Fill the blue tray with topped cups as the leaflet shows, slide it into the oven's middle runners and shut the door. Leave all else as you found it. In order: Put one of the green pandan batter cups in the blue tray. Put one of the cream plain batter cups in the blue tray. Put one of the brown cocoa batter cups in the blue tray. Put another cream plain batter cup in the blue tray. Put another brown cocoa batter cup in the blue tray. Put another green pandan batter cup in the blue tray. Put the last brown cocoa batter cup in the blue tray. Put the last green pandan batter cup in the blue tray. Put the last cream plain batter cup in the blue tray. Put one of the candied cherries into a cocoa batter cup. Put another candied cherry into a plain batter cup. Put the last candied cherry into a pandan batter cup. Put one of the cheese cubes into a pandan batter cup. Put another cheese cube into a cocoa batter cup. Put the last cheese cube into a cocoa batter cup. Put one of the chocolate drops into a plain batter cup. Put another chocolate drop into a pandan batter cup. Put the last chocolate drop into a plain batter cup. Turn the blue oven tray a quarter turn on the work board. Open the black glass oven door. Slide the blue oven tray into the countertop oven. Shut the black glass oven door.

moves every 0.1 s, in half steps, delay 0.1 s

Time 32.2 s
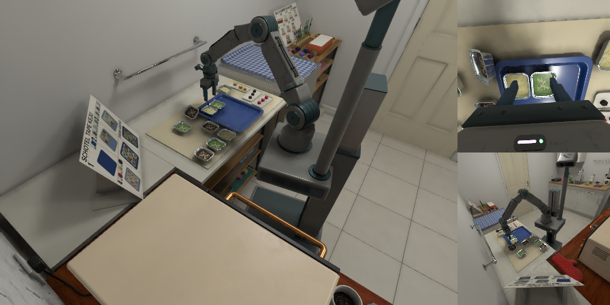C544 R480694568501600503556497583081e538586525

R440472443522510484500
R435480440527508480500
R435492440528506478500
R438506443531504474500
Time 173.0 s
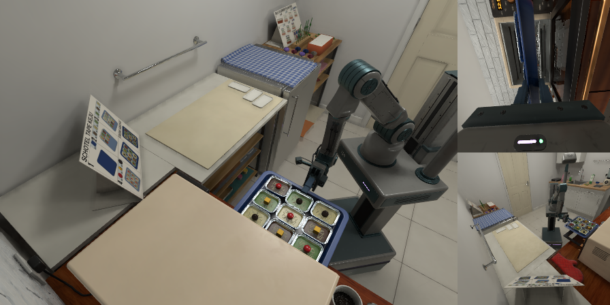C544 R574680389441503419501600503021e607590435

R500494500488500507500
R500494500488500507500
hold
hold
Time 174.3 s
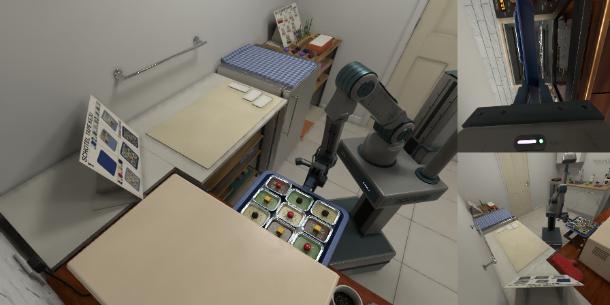C544 R574680389441499419499600500021e605592435

R472494479e503496488
R465492473e505496487
R467492474490498506500e496500491
R471492475e490502491
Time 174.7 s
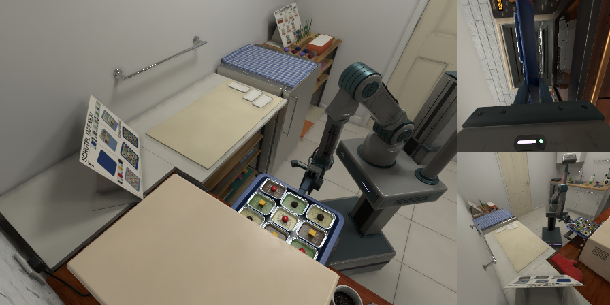C544 R567679384441500419499600500021e607592433

R475496474e490504490
R480494473e490504490
R480494473e490504490
R479496475e490506490
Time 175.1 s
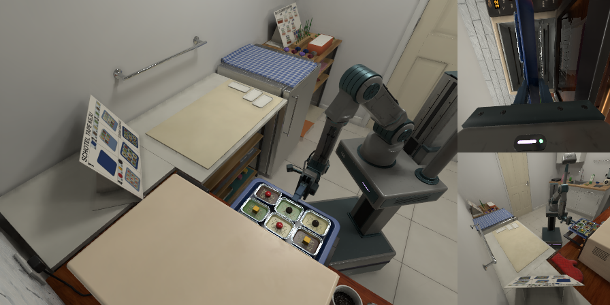C544 R562680378442500419500600500021e607593430

R482500473e488508489
R485502476e486510489
R485504478e484512488
R483504478e488512491
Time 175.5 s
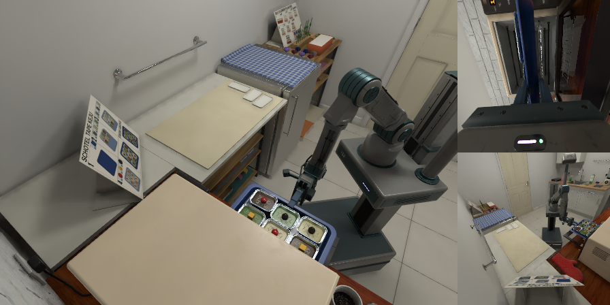C544 R558681373442499419499600499021e606596428

R483500478e492506492
R485496478494500507500e496500491
R486494480e496498491
R491496488e497498495
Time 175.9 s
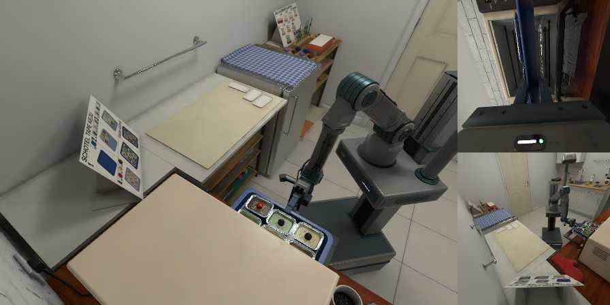C544 R555682368442498419499600499021e605597426

Re498498500
R500494500496502507500
hold
hold
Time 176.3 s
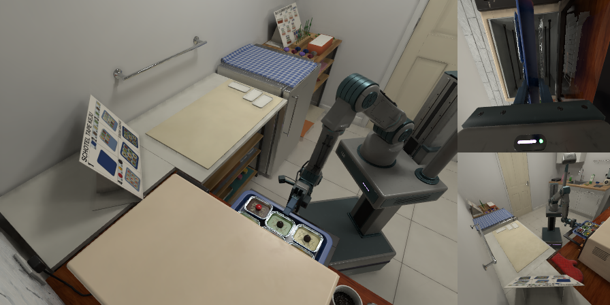C544 R555682367442498419498600499021e605598426

R489490485
R476484470
R466484453495500505500
R462486444
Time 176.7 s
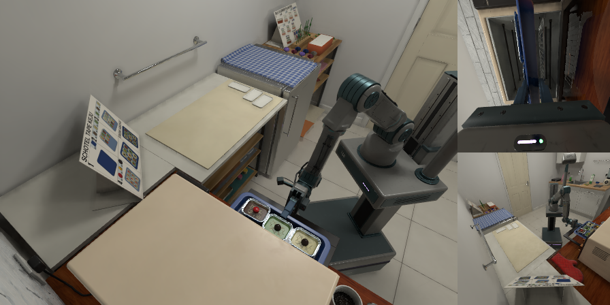C544 R550681361441500419499600500021e606597424

R455490436
R450490431
R449492429
R449492429
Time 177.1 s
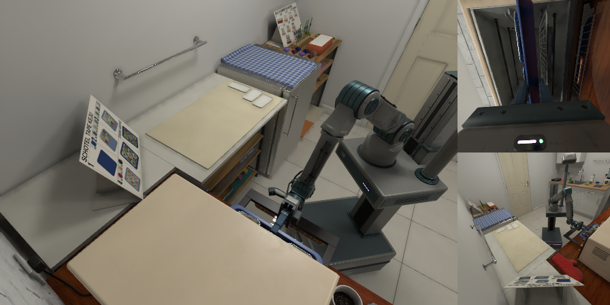C544 R539680346441500419499600500021e605602420

R449492429e491536467
R450492431
R457492437
R463492448
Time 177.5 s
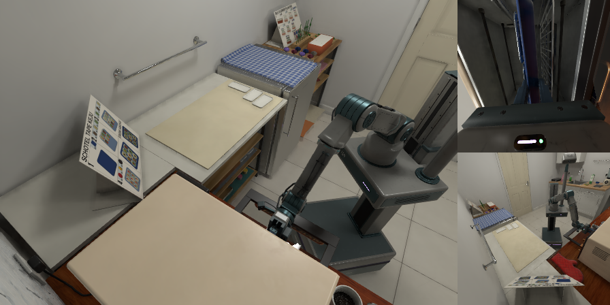C544 R528681330441500419499600500021e603610413

R472490463
R480492473
R485492478
R486492480
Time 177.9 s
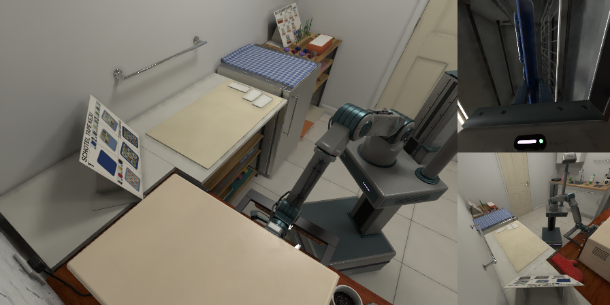C544 R523681325441499419499600500021e602615411

R493492488
R499494498498500500514
R501496502498500500511
hold
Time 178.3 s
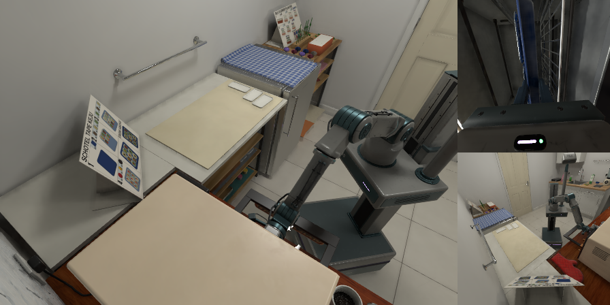C544 R522680323441500419501600500034e602616410

hold
R501502502
hold
hold
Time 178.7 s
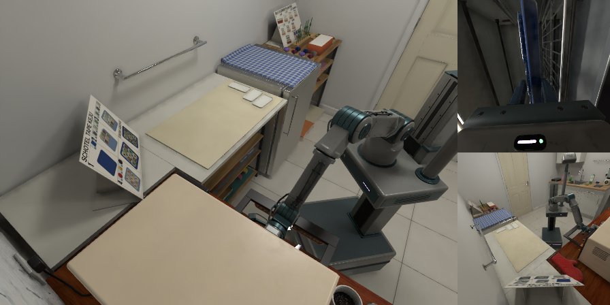C544 R523680323441499419499600499032e601617410

hold
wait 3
R500502502
R500504502
hold
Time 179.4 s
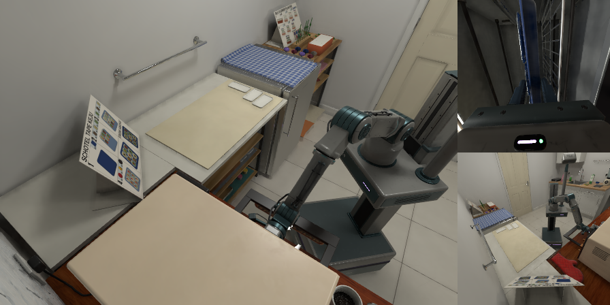C544 R523681323441499419499600499032e601617410

hold
hold
R514498520
R531498542500500500503
R545498564
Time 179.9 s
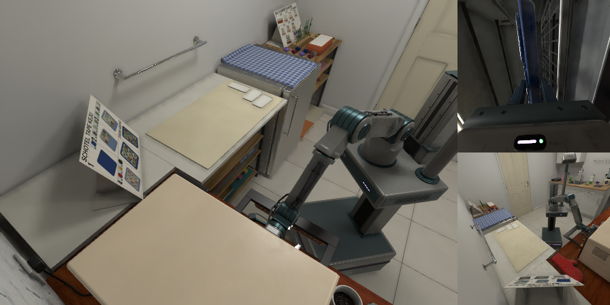C544 R525681326441499419499600499032e602614412

R553498574502500499500e513450525
R557496581e516446528
R563494584502500499500e517448533
R562496586503498497500e517452535
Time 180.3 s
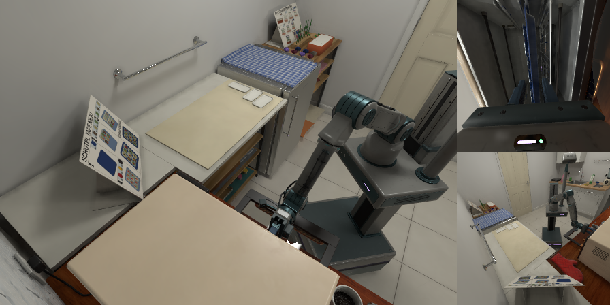C544 R536680342441500419500600500035e605603418

R562496586505498497500
R562494588
R564496587502500499500
R564496587503500497500
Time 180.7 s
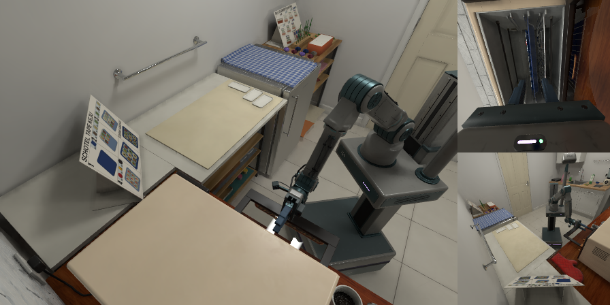C544 R551680363441504419502600503035e608594426

R564496587503500497500
R562496586502500499500e511472531
R562498586504498499500e510478529
R563512584505498497500
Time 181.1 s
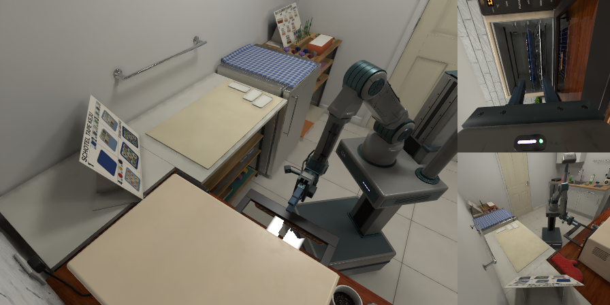C544 R565679382442507419504600506035e610588433

R558530579503500497500
R541562555502500499500
R522588530
R506602510e426608481
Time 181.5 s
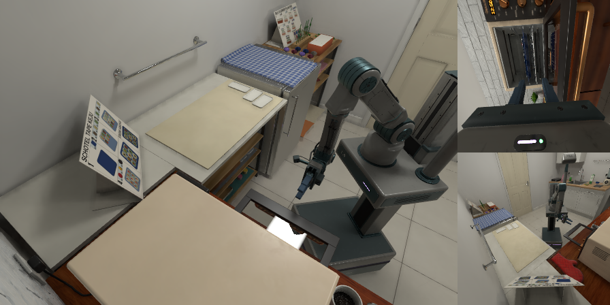C544 R574688394442510419505600508035e601598436

R497604495e438612475
R491598486e452602477
R488586483e465588482
R482560473e481556483
